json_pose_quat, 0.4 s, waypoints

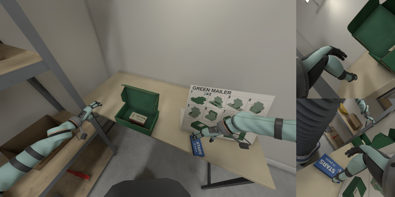R 334 -306 87, 0 1 -100, 19 98 1, 76, tips 13 -5 105, 18 83 106, 3 83 105. L 514 273 141, 64 -30 -71, -64 30 -70, 60, tips 13 -3 104, 18 -76 105, 3 -76 106. Base. Head -3 39. Camera 131 -4 614, 71 -4 -71, -5 -100 0
{"right": {"position": [0.334, -0.306, 0.087], "rotation": [0.002, -0.097, -0.995, -0.004], "gripper": 0.076, "thumb": [0.013, -0.005, 0.105], "index": [0.018, 0.083, 0.106], "middle": [0.003, 0.083, 0.105]}, "left": {"position": [0.514, 0.273, 0.141], "rotation": [0.203, -0.494, 0.782, -0.322], "gripper": 0.060, "thumb": [0.013, -0.003, 0.104], "index": [0.018, -0.076, 0.105], "middle": [0.003, -0.076, 0.106]}, "base": [0.000, 0.000, 0.000], "head": [-0.049, 0.679]}

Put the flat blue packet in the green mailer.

{"right": {"position": [0.334, -0.305, 0.056], "rotation": [0.002, -0.076, -0.997, -0.001], "thumb": [0.013, -0.004, 0.105]}}
